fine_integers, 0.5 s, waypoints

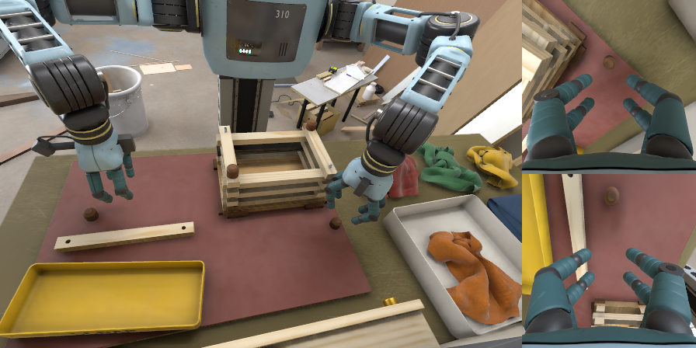R 443 -344 122, 1 0 -100, -100 -9 -1, 43, tips 18 -30 131, 19 29 131, -19 28 131, -19 -29 131. L 543 128 120, 1 0 -100, 74 68 0, 42, tips 18 29 131, 19 -29 131, -19 -29 131, -19 28 131. Base. Camera 790 -162 551, -62 20 -76, 17 98 12
44311,-34351,12167,-23206,21138,-110,4256,1841,-2962,13072,1857,2915,13137,-1857,2820,13062,-1857,-2862,13085,54273,12829,12000,12630,28711,43,4212,1832,2928,13099,1857,-2904,13121,-1857,-2864,13114,-1857,2848,13059,0,0,0

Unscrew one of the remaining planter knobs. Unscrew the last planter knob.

46127,-19801,19525,-7607,30463,-26,4236,1841,-2945,13069,1857,2944,13135,-1857,2855,13068,-1857,-2873,13079,49808,12595,19460,25217,18725,35,4202,1832,2943,13096,1857,-2928,13117,-1857,-2900,13120,-1857,2884,13065,8,-5,-1
